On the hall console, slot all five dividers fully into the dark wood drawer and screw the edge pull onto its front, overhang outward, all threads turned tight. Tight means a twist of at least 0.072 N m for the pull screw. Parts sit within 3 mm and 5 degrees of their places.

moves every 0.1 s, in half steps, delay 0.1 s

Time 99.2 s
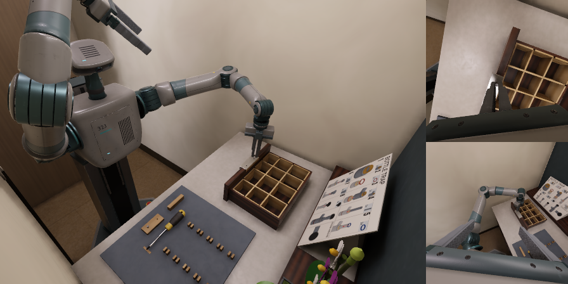C537 R446546446554572544541524412128e414554354 L559681462500600500598500479008e524608540

L497504500
L496506499
L497510500
L497498500
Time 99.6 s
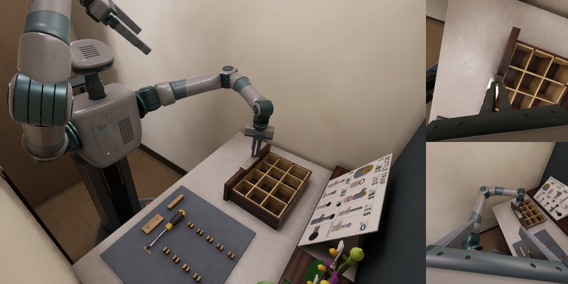C537 R446545446554572544541524412128e414554354 L559681462500600500598500479008e524608540

hold
hold
hold
hold
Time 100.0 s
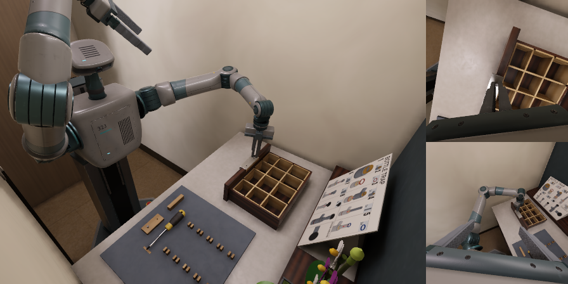C537 R446546446554572544541524412128e414554354 L559681462499600500598501479008e524608540

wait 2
L499498499
hold
L499500499
L499500501
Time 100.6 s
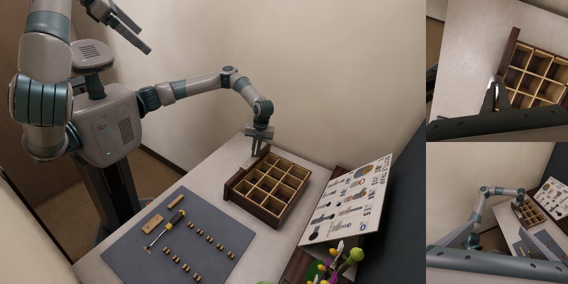C537 R446545446554572544541524412128e414554354 L559681462500600500598500479008e524608540

L497500503
L496500504
L494500503
L492500500
L493498496
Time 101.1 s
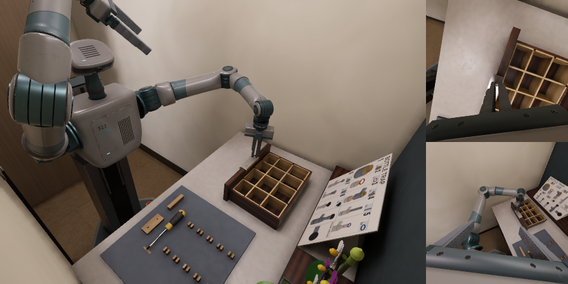C537 R446546446554572544541524412128e414554354 L559681463500600500598500479008e524609540

L494496494
L497496494
L500498494
L501498496
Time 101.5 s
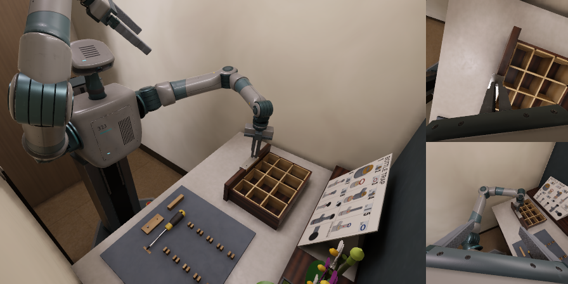C537 R446545446554572544541524412128e414554354 L558681462500600500598500479008e524609540

L501498499
L499498501
hold
L494500503
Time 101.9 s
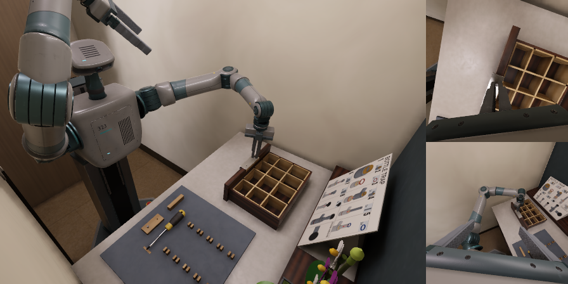C537 R446546446554572544541524412128e414554354 L559682462500600500598500479008e524609539

L496502501
L496506501
L497510500
L497514500
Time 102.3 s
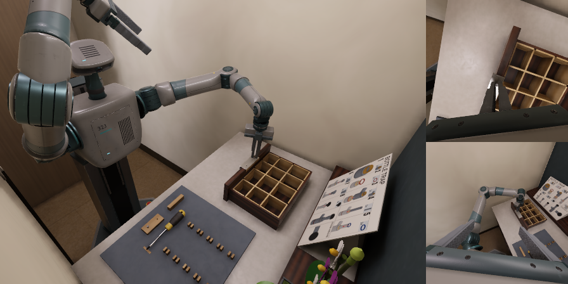C537 R446545446554572544541524412128e414554354 L559682462500600500598500479008e524609540

L497498500
hold
hold
hold
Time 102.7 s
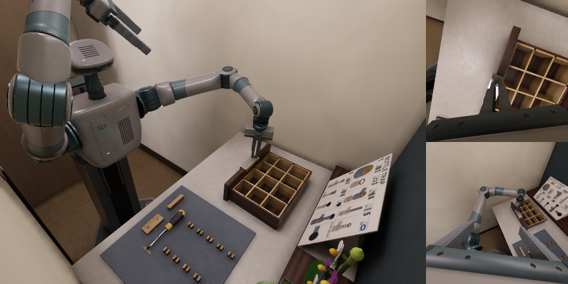C537 R446546446554572544541524412128e414554354 L559682462500600500598500479008e524609540

hold
hold
hold
L497498503
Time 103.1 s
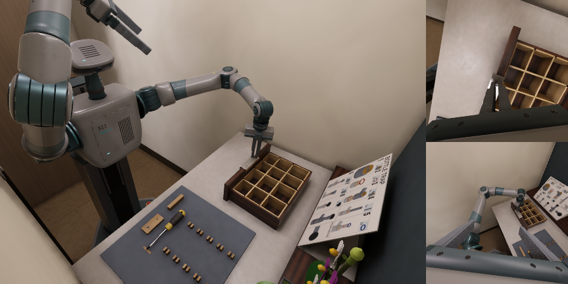C537 R446545446554572544541524412128e414554354 L559682462500600500598500479008e524609540

L497500506
hold
L494500503
L493498498
L493498496
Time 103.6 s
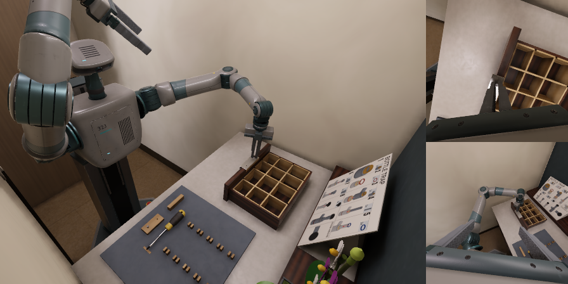C537 R446545446554572544541524412128e414554354 L559682463500600500598500479008e524609540

L496498493
L499498493
L501498496
L503496497
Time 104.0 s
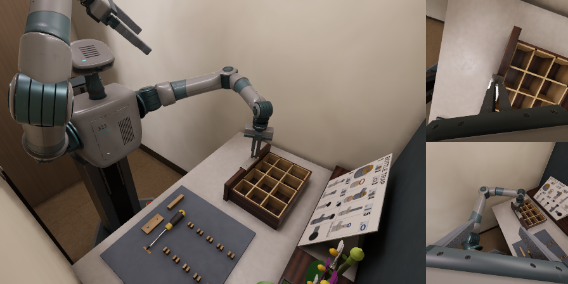C537 R446545446554572544541524412128e414554354 L559682462500600500598500479008e524609540

L501496501
L501496504
L500498506
L497498506
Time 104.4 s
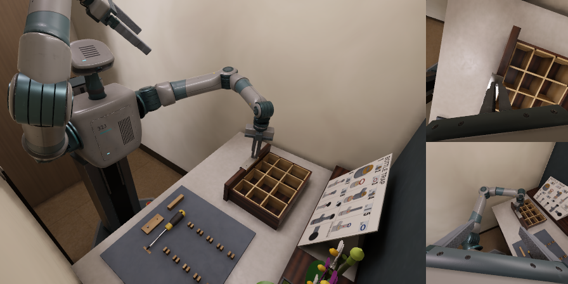C537 R446545446554572544541524412128e414554354 L559682462499600500598501479008e524609539

L494498503
L494498500501500499500
L496500499
L497502497
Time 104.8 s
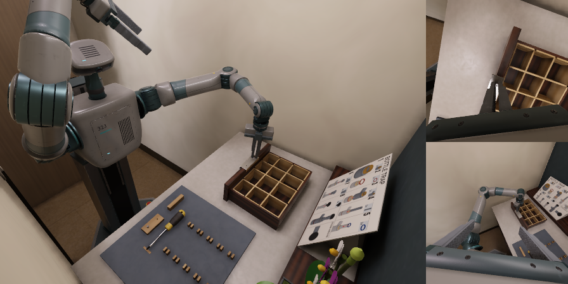C537 R446546446554572544541524412128e414554354 L559682463500600500598500479008e524609540

L497506497
L497510497
L497510500
L497508500
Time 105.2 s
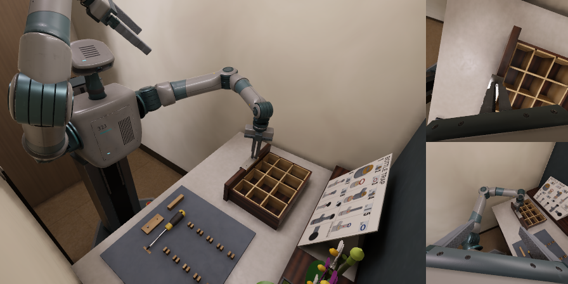C537 R446546446554572544541524412128e414554354 L559683462500600500598500479008e524610540

hold
hold
L497500500500534500500
L497500500500568500500
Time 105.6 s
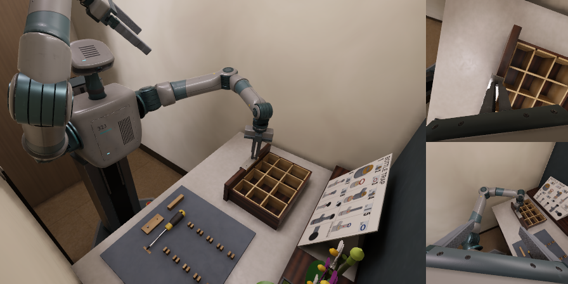C537 R446545446554572544541524412128e414554354 L559684462500600500598500479008e524610540

L497500500500606500500
L497500500500626500500e501502496
L497500500500640500500
L497500500500644500500
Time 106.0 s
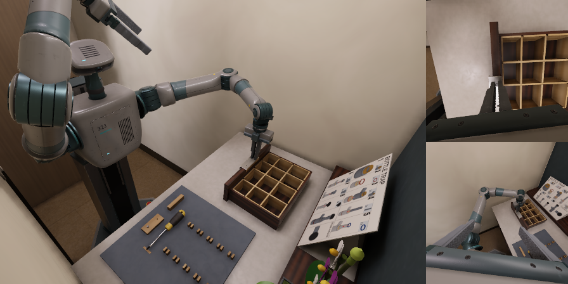C537 R446545446554572544541524412128e414554354 L559684462500600500578500437008e524611540

L497500500500646500500
L497500500500646500500
L497500500500648500500e501506499
L497500500500648500500
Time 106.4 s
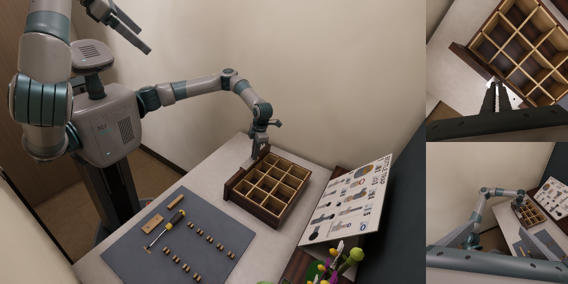C537 R446545446554572544541524412128e414554354 L559684462500600500509500400008e524612540

L497500500500648500500
L497500500500646500500
L497500500500646500500e501508499
L496500499500646500500
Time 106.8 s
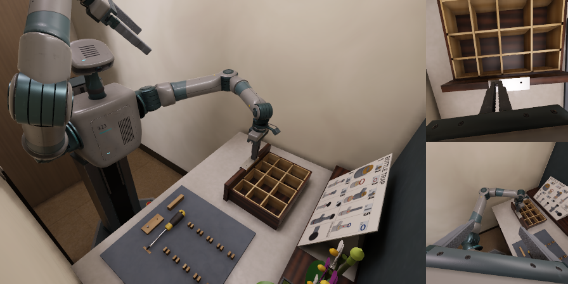C537 R446545446554572544541524412128e414554354 L559684463500600500433500426008e524613540

L496500499500646500500
L496500499500648500500e501502496
L496500499499648501500
L496500499499648501500
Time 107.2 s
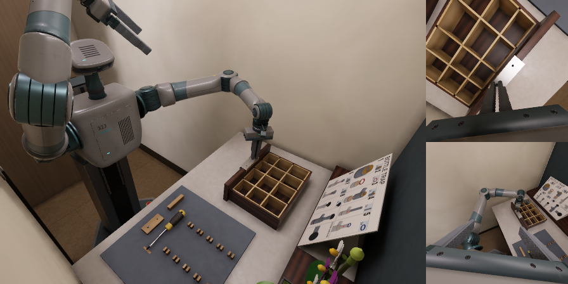C537 R446546446554572544541524412128e414554354 L559684463501600500400501497008e524614540

L496500499500646503500
L496500499500646500500e503506494
L496500499500646500500
L496500499500648500500
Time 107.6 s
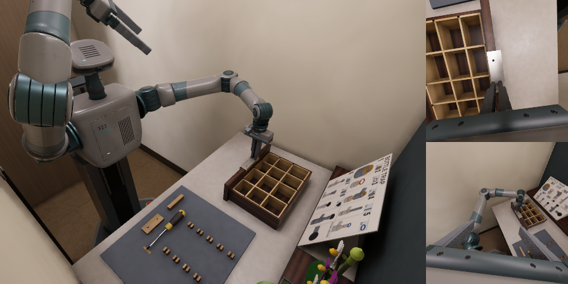C537 R446545446554572544541524412128e414554354 L559684463500600500429500571008e525615540

L496500499500648500500
L496500499501646501500e501504496
L496500499501646501500
L494500500501644501500
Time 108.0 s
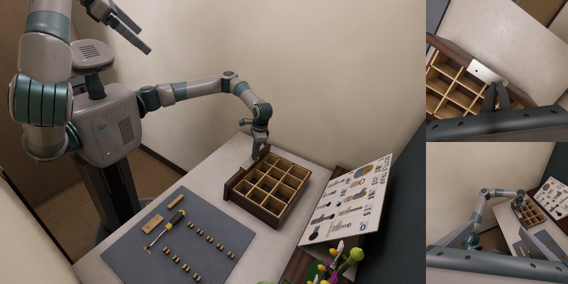C537 R446546446554572544541524412128e414554354 L559684462500600500503500600008e525616540

L494500500500636500500
L494500500499618501500e501506499
L494500500500582500500
hold
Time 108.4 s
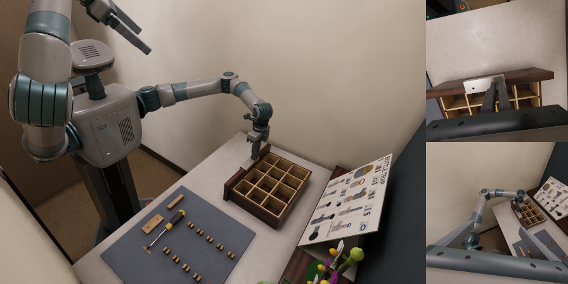C537 R446545446554572544541524412128e414554354 L559684462500600500571500570008e525616540

hold
hold
hold
hold
